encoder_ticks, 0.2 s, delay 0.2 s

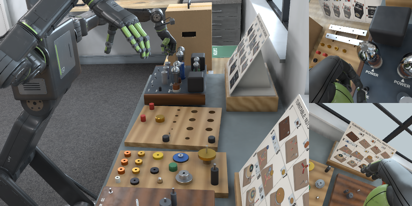R joints 131 65 -85 105 -93 104 -129, 422 -336 453, 0 0 -100, 97 -26 0, 96, tips 15 -12 123, 21 106 124, 4 106 125, -13 107 122, -28 104 102. L joints 90 87 -96 76 87 -69 43, 409 598 129, -16 -37 -92, -62 -69 38, 0, tips 18 -36 106, 19 -53 107, 6 -45 64, -10 -42 57, -22 -41 52. Torso joints 438. Base. Camera 650 -1253 735, -16 89 -42, 99 14 -7
3534,2788,1082,3246,994,3234,585,96,15,-12,123,21,106,124,4,106,125,-13,107,122,-28,104,102,3071,3034,961,2918,3034,1262,2533,0,18,-36,106,19,-53,107,6,-45,64,-10,-42,57,-22,-41,52,438,0,0,2048

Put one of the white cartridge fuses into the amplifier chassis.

3535,2788,1082,3247,995,3234,585,96,15,-12,123,21,106,124,4,106,125,-13,107,122,-28,104,102,3032,3021,943,2872,3061,1316,2507,0,18,-39,104,20,-49,105,6,-44,65,-10,-41,57,-22,-42,52,438,0,0,2048
